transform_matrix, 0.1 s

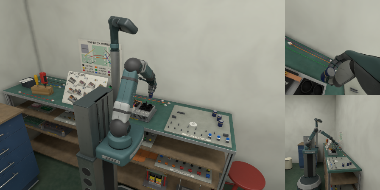R 27 613 184, -16 7 -98, 20 98 4, 28, tips 16 26 125, 25 69 125, 6 69 125. Base. Camera 457 -719 867, -32 83 -45, 93 37 4
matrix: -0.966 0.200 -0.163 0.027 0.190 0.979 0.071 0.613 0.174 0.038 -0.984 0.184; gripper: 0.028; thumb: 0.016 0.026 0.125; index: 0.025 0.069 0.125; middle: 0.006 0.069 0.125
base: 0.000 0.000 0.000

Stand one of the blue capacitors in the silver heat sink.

matrix: -0.975 0.140 -0.174 -0.012 0.130 0.989 0.066 0.593 0.182 0.041 -0.983 0.164; gripper: 0.013; thumb: 0.017 0.038 0.122; index: 0.023 0.062 0.124; middle: 0.006 0.065 0.123
